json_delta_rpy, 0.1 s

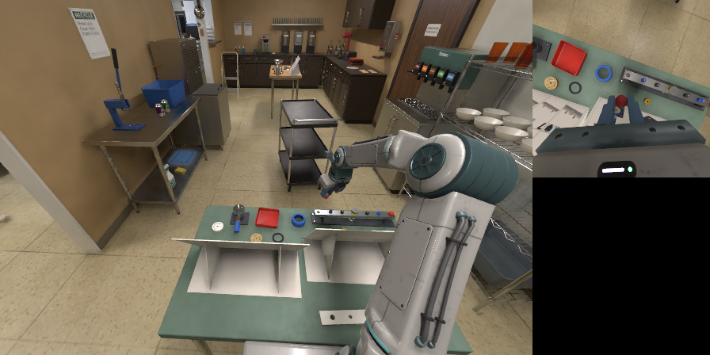R 647 -57 239, 30 9 -95, 41 -91 5, 21. Base. Camera 10 155 795, 79 4 -61, 5 -100 0

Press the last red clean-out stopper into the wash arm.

{"arm": {"position": {"x": 10.9, "y": -0.5, "z": -15.8}, "rotation": {"roll": 0.6, "pitch": -1.0, "yaw": -4.0}, "grip": 0.00}}
